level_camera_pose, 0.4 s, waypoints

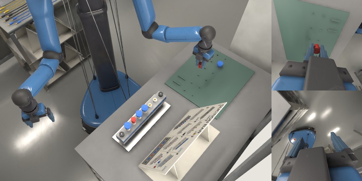R -500 1063 516, 0 100 0, -96 0 -27, 94. L 310 1049 832, 4 100 -1, -74 4 67, 22. Base. Camera 1207, -3 84 54, 100 4 0
R375766379500600500404500473094 L577762458504600499426504567022 B500500500

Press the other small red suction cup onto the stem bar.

L548762435503600496426505567000
